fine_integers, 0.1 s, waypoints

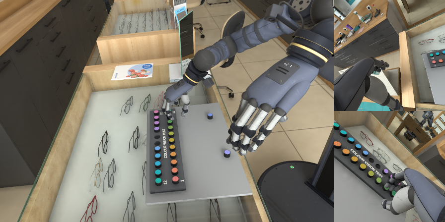R 563 -297 858, 2 0 -100, 96 -27 2, 28, tips 15 25 124, 24 68 126, 7 68 126, -10 40 64, -21 39 59. L 601 112 1115, 0 0 -100, -100 0 0, 96, tips 15 12 123, 21 -106 124, 4 -106 125, -13 -107 122, -28 -104 102. Base. Camera 886 356 1435, -32 -73 -61, -88 46 -9
56252,-29714,85769,24936,18858,274,2785,1456,2522,12428,2361,6824,12584,679,6791,12574,-1003,4031,6424,-2123,3894,5862,60094,11235,111529,22213,-22189,-21,9600,1509,1199,12309,2107,-10566,12423,400,-10620,12530,-1252,-10689,12154,-2812,-10439,10221,0,0,0

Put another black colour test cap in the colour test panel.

49228,-27884,86037,24849,19043,137,2819,1453,2511,12400,2338,6788,12511,676,6848,12593,-1006,4035,6506,-2070,3898,5909,60034,11223,111568,22219,-22194,-11,9600,1509,1198,12309,2107,-10566,12423,400,-10619,12530,-1252,-10689,12154,-2812,-10439,10221,-6,-1,-1
